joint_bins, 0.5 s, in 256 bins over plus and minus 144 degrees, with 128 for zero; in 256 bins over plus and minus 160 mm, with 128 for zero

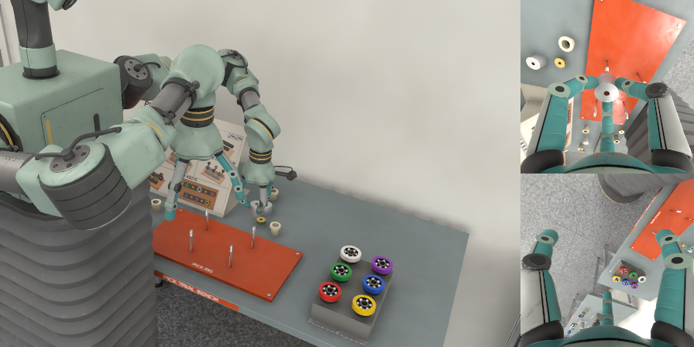R joints 103 11 -75 106 -119 129 143, 383 15 445, 0 0 -100, 0 100 0, 142, tips 0 -82 147, 71 41 147, -71 41 147. L joints 50 81 -71 126 -135 92 -26, 325 400 167, 0 0 -100, 71 -70 1, 30, tips 0 22 146, 21 -12 146, -20 -11 146. Torso joints 496. Base. Camera 830 -643 971, -37 77 -52, 88 47 6

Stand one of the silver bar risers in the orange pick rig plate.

128 128 128 128 128 128 128 255 128 128 128 128 128 128 128 128 128 124 126 126 125 126 123 130 27 128 128 128 128 128 128 128 128 128 128 128 128 128
